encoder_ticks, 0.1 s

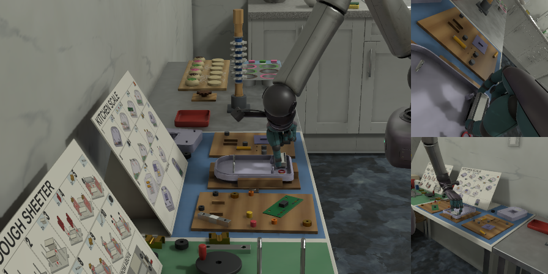R joints -31 38 7 108 -47 68 142, 421 117 45, -6 -14 -99, 28 -95 12, 32, tips 14 15 125, 14 78 125, 7 45 63, -10 43 56, -22 42 51. Torso joints 637. Base. Camera 60 1636 641, 33 -89 -33, -94 -34 -2
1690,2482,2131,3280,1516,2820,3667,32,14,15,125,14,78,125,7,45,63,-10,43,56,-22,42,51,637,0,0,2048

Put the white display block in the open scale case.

1697,2503,2134,3255,1533,2843,3633,17,16,29,123,16,63,123,7,45,63,-10,43,56,-22,42,50,637,0,0,2048
